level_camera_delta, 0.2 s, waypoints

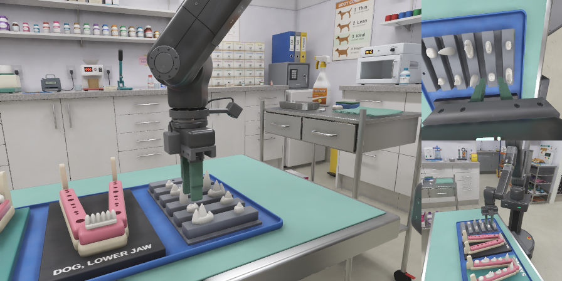R -38 198 491, 0 100 0, 45 0 -89, 28. Base. Camera 269, 0 21 98, 100 2 0

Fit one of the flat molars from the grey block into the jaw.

R500520500 B500500500
